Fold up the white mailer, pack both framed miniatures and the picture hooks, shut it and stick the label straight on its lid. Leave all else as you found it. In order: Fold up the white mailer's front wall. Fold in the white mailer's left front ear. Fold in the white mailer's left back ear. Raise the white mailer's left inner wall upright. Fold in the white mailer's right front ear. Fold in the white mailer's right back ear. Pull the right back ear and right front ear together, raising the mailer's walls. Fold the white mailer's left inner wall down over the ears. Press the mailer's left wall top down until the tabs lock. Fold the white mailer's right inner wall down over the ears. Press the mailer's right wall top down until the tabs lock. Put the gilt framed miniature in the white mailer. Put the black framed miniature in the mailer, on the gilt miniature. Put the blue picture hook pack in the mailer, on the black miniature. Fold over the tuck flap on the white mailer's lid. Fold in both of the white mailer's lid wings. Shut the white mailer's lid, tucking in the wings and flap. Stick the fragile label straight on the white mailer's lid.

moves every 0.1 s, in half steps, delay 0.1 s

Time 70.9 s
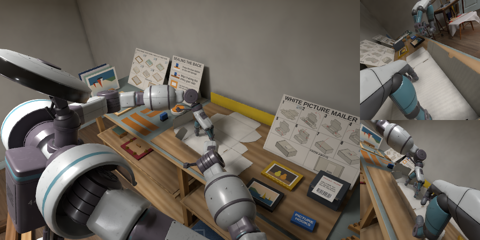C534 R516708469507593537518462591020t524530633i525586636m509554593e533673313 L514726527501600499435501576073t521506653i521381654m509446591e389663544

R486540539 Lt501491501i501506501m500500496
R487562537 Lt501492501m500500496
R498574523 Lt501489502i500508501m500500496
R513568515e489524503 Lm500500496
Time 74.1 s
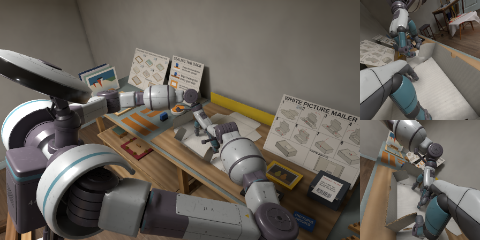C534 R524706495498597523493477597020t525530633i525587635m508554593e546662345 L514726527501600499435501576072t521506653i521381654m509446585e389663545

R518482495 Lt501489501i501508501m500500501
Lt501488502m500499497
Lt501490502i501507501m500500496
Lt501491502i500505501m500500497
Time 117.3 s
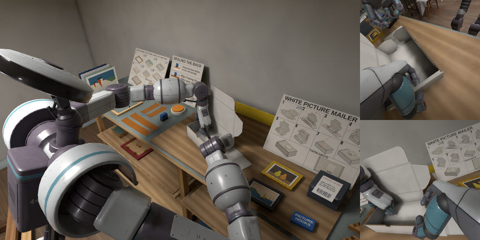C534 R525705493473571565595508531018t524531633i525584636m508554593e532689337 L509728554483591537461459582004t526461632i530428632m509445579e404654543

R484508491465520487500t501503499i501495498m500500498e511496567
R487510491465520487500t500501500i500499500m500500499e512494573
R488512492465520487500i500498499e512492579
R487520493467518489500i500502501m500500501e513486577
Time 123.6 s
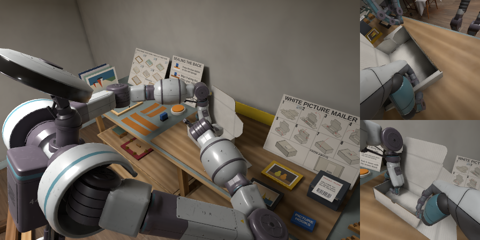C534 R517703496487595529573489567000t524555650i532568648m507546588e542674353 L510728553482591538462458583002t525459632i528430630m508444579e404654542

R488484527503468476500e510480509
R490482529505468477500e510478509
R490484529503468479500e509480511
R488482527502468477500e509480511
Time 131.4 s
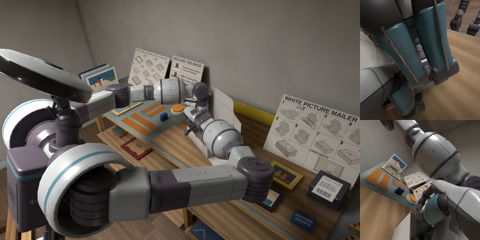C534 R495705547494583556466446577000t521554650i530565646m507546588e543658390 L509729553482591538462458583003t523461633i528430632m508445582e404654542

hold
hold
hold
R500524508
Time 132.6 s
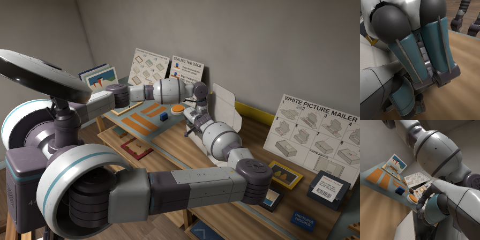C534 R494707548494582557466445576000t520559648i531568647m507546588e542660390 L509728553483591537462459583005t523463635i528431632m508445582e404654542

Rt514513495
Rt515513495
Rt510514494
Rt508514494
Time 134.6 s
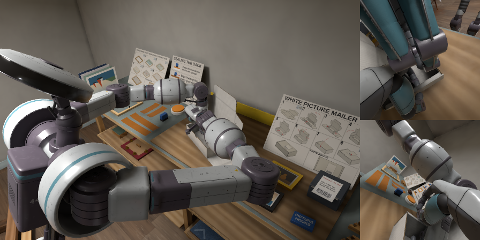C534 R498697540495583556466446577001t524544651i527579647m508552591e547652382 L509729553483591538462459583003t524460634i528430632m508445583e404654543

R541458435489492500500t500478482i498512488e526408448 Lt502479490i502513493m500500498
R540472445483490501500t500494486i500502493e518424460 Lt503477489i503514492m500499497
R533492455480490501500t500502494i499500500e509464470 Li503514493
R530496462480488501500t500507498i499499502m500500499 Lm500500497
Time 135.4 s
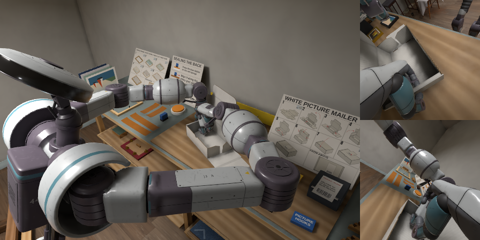C534 R515690515489595531452468582023t524528633i525590635m508554592e551638366 L507728553481591537458459581002t524460634i528431633m508444579e401654544

R570494423480490501500e504492452 L467508494501482501500
R576494423i500498500e503500438 L469508493501482501500
R580496424497500503500e500508426 L470508491501482501500
R583496424502502504500e497508424 L470508491501482501500
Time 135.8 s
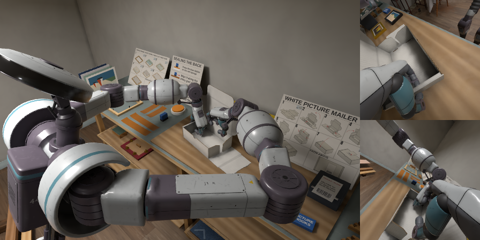C534 R530689499487596523449474582024t524527633i525589635m508554593e552638354 L501728551476591534448458575002t524459634i528431632m508444579e394655546

R585494426503504503500e494504427 L474508493501484501500
R580498427503504503500e493506431 L483508495
R579502429504504504500e490512434
R576518426509502508500e486526433
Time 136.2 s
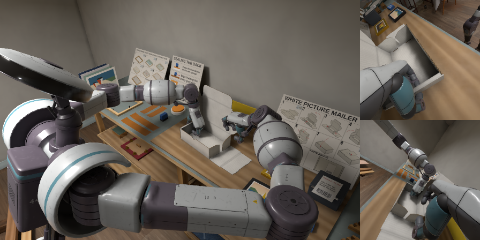C534 R547688483486595527452470582024t524527633i525589635m508554593e550640339 L497728550474591533443458571002t524459634i528431632m508444579e389655547

R569536433518502513500e482542437 L497508503496498499500
R553556445526500516500 L496508504487500491500t503478489i503515491
R539570457530500517500 L493506507478500485500
R532576462532500518500 L493506510474498481500
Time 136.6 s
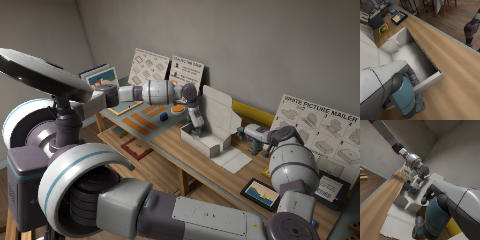C534 R559697472476587542456451576024t524527633i525589635m508554593e546651327 L497728550480595525441468574002t524459634i528431632m509443578e386657547

R526566472528502517500 L492508512472498480500e460522502
R514540485516502509500 L493508510471500479500
R504516498506500503500 L493510510471500479500
R499502504 L492510509471500479500
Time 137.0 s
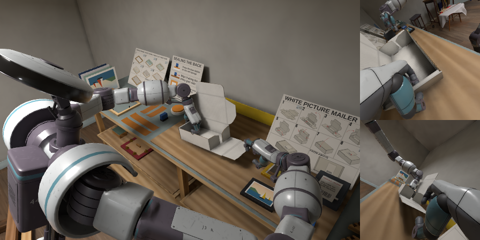C534 R562705468470579554461438568024t524527633i525589635m508554593e542661324 L497728550495600507438491578002t524459634i528431632m509443578e379661547

L493510510475500483500
L496510507484500491500t502479490
hold
hold
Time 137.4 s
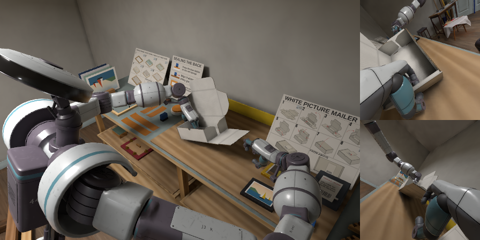C534 R562705468470579554461439569024t524527633i525589635m508554593e542661324 L496728551503600496438505578002t524459634i528431632m509443578e376665546

hold
hold
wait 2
R499500501
hold
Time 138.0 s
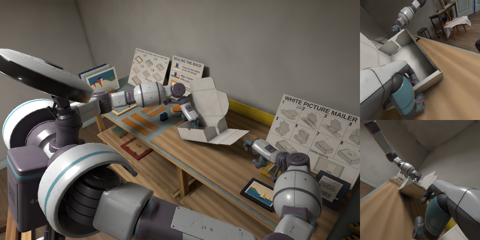C534 R561705468470579553461439569024t524527633i525589635m508554593e542661324 L496728551503600496438505578002t524459634i528431632m509443578e376665546

hold
hold
R499532521506496505500
R493562540513492509500e483584557
R482572555517490511500e472612569
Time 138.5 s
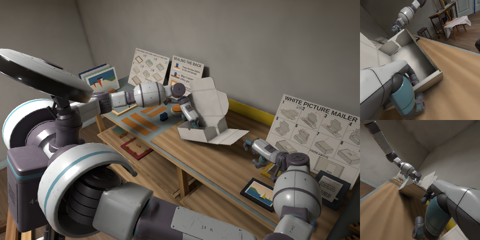C534 R561709470467577555461436566024t524527633i525589635m508554593e541669330 L496728551503600497438505578002t524459634i528431632m509443578e376665546

R473554556517492511500e465606568 Lt501479490i503515490
R463538558516492509500e463594564
R457526558513494509500e460584561
R456518557509496508500e465566552
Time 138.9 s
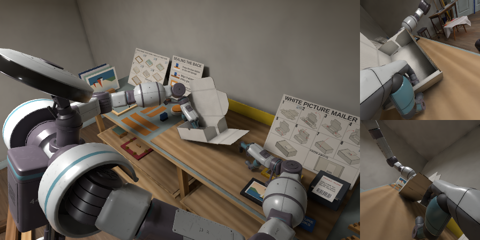C534 R554718482458567561462426555024t524527633i525589635m508554593e533689343 L496728551503600496438505578002t524459634i528431632m508443578e376665547

R458504554506496505500
R460500553504496501500
R462498550504496501500 L500510500499498501500
R476498532503498503500 L501510499509498508500
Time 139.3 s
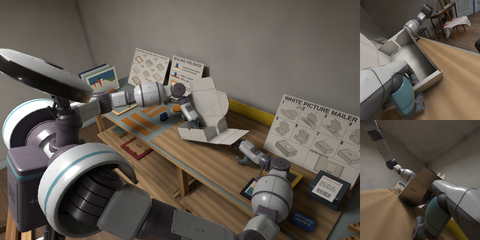C534 R545719493454563563463422551024t524527633i525589635m508554593e530695352 L496728551503600496438505578002t524459634i528431632m508443578e376665546

R493496513501498501500 L504510496519500518500
R500494503501498501500 L507508493525500520500e527470506
R500494503i500501500 L507510493526500522500e531468504
R500494503501498501500i500502500e492510506 L507512493528500523500
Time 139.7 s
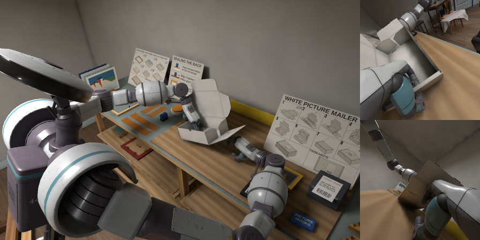C534 R543718496452561563463421549023t524527633i525588635m508554593e529696354 L497728551492599509438488578002t524460634i528431632m508444579e380660548

R500494503e490516507 L505516494528500523500
Re493512505 L505518494528500523500
L505518494526498522500t501479491
L503518497518498516500
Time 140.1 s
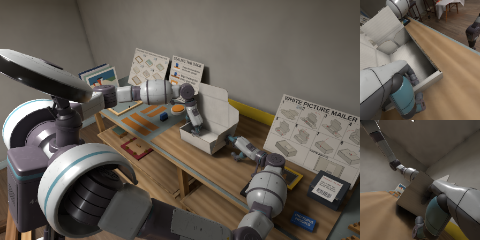C534 R542717496451561563463420548024t524527633i525589635m508554593e528698355 L497729550478594528442465573002t524460634i528431631m508444578e388655547

L500516500507500507500
Ri499502500 Lt503477488i502512495
hold
hold
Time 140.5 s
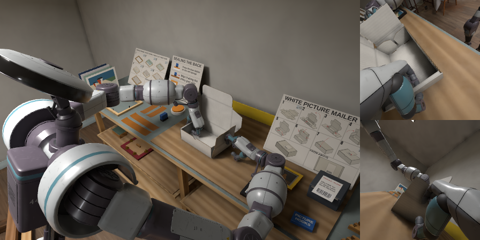C534 R542717496451561563463420548024t524527633i525590635m508554593e528698355 L497729550475591532443459571002t524460634i528431631m508444579e389654547

hold
R503500503i499500500
R503500503i500499500
hold
hold
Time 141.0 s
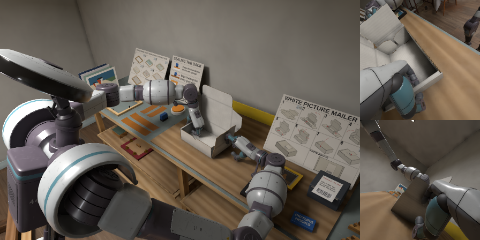C534 R543717496451561563463420548024t524527633i525590635m508554593e528698355 L497729550475591532443459571002t524460634i528431631m508444579e389654547

R497484524493492493500
R489466547484484488500
R474462561478486483500
R463480555474494478500e533446535
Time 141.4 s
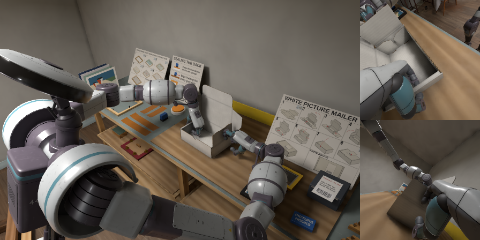C534 R540712503452569553454428552024t524527633i525589635m508554593e533691364 L497729550475591532443459571002t524460634i528432631m508444579e389654547

R459500547475496477500e527454530
R463514540481494480500e517464535
R476522527488496489500i499504502
R491512513494498495500
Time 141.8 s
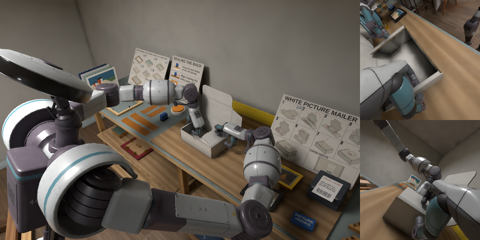C534 R533713510460582542443442559024t524527633i525589634m508554593e536684370 L497729550475591532443459571002t524460634i528432631m508444579e389654547

Ri499503502
R501502501500500500500
R501504501
Rt500501500i500499500
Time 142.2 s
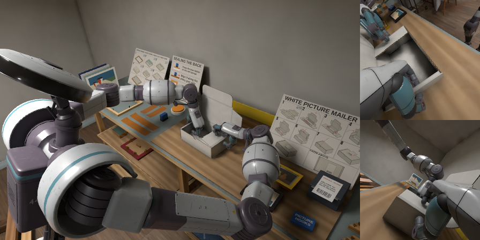C534 R533713510460582541443443559025t524527633i524591636m508554593e536684370 L497729550475591532443459571002t524460634i528432631m508444579e389654547

R499506504491500492500t500504501i500495500
R497510506481500482500i501495500
R497510506475500474500t500499500i501494499
R497514506473500473500i501494500
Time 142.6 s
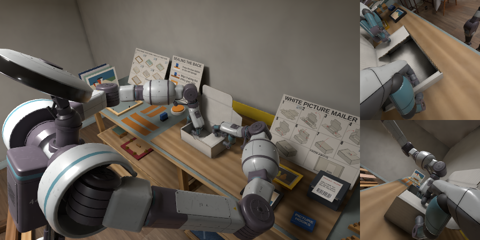C534 R532714510469590532437456564022t524529634i525588636m508554593e539678372 L497729550475591532443459571002t524460634i528432631m508444579e389654547

R497514506475500474500t500501499i500498499
R499512504474498476500t500503499i500498499m500500498e519448526
R499512504474498476500t500504499i500498499m500500497
R500512506473500473500m500500497
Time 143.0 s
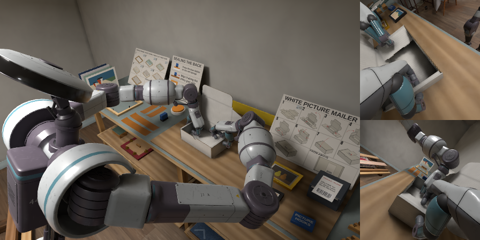C534 R532716510486598514431481570019t524530632i526584634m508554591e543668377 L497729550475591532443459571002t524460634i528432631m508444579e389654547

R499514504473500473500m500500498
R499514504475500474500
R500516503473500476500m500500499
R500518503472500474500
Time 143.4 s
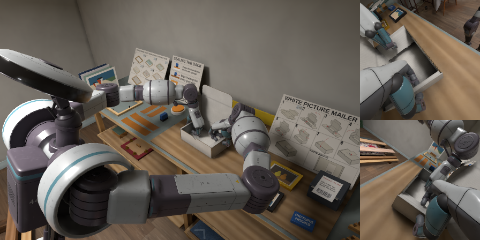C534 R533719510505600496430507571016t524531632i526583633m508554589e544660385 L497729550475591532443459571002t524460634i528432631m508444579e389654547

R502516504473500473500t501502500i500498501e498458550
R502516504475498474500e495460550
R503516503478500477500t500503500
R503520503479500481500t499504500i500497500m500500499
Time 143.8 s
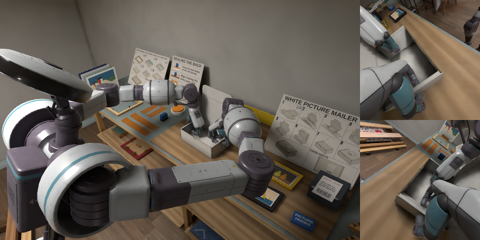C534 R534721509523595478434532568015t525532633i526581634m508554589e543652394 L497729550475591532443459571002t524460634i528432631m508444579e389654547

R506522503484500485500t500505499i501496499
R507524504490500491500t500506499m500500498
R509522502494500495500i500496500m500500498
Rt500507498i500496501m500500497
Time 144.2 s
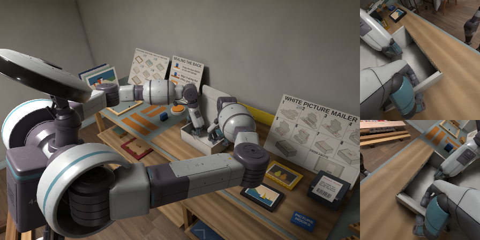C534 R534723509530591471437542565014t525533634i527580632m508554587e542651399 L497729550475591532443459571002t524460634i528431632m508444579e389654547

Rt500508497i500495501m500501497
Rm500501497
R509520502t500509497i501494501m500500497
R509522502i501494500m500500497
